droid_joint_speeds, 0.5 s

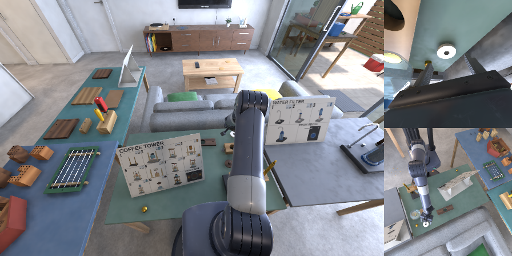R joints 14 69 69 -42 21 66, 655 -203 68, 35 -34 -87, 69 73 0, 80. Torso joints 542. Base. Camera 20 147 845, 66 -5 -75, -8 -100 0

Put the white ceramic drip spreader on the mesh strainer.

[0.01, 0.07, -0.06, -0.03, 0.00, 0.03, 0.27, -0.001, 0.000, 0.000, 0.000]
